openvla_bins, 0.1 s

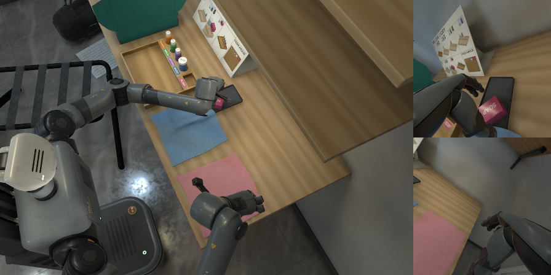R 92 208 949, -2 43 90, 93 -32 18, 96, tips 17 -13 122, 29 106 123, 6 107 125, -18 107 121. L 40 -174 1339, -3 44 90, -30 85 -43, 78, tips 16 0 123, 28 -94 125, 6 -94 125, -13 -40 66. Base. Camera 1207, 2 -43 -90

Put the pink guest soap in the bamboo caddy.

128 128 128 128 128 128 255 128 128 128 128 128 128 128 128 128 128 128 128 128 128 128 128 128 128 206 128 128 128 128 128 128 128 128 128 128 128 128 128 128 128
